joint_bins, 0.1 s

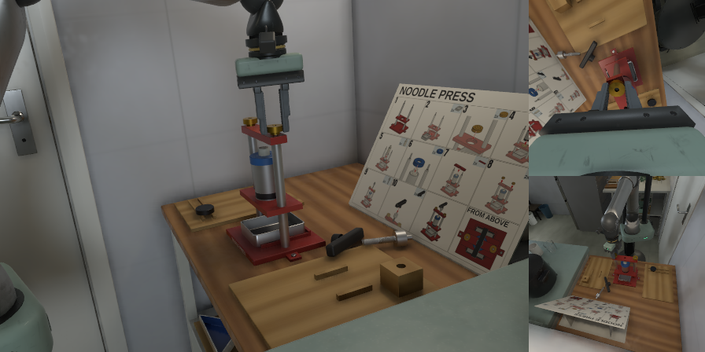R joints 12 23 -15 82 6 75 98, 537 -207 245, 0 0 -100, -81 58 0, 28. Torso joints 377. Base. Camera 10 -795 395, 61 73 -29, 74 -66 -10

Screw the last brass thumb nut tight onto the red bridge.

124 130 122 126 131 130 158 0 128 128 128 128
